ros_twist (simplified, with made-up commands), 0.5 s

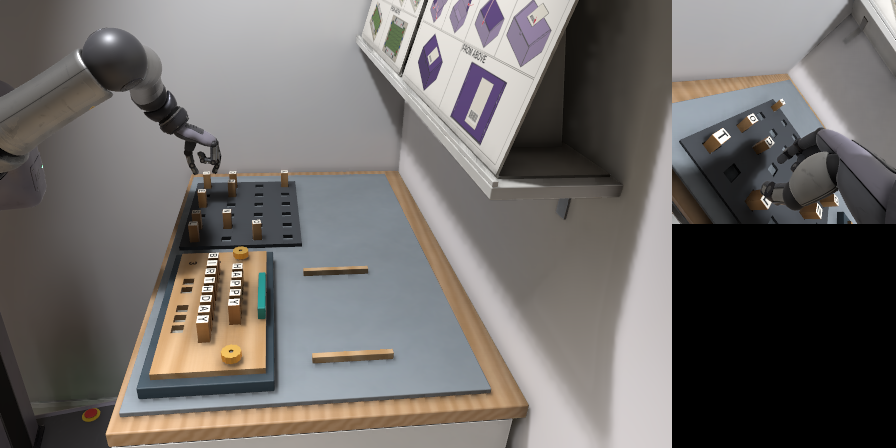R 436 87 94, 0 0 -100, 100 -8 0, 17, tips 12 19 104, 13 60 106, 5 37 62, -8 34 55. Base. Camera 389 -1061 552, 26 84 -47, 96 -28 3

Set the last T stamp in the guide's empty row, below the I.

twist: {linear: {x: 0.009, y: 0.112, z: -0.011}, angular: {x: 0.01, y: 0.00, z: 0.01}}
gripper: {position: 0.017}
thumb: {thumb_x: 0.000, thumb_y: 0.000, thumb_z: 0.000}
index: {index_x: 0.000, index_y: 0.000, index_z: 0.000}
middle: {middle_x: 0.000, middle_y: 0.000, middle_z: 0.000}
ring: {ring_x: 0.000, ring_y: 0.000, ring_z: 0.000}
cmd_vel: {linear: {x: 0.000, y: 0.000}, angular: {z: 0.000}}
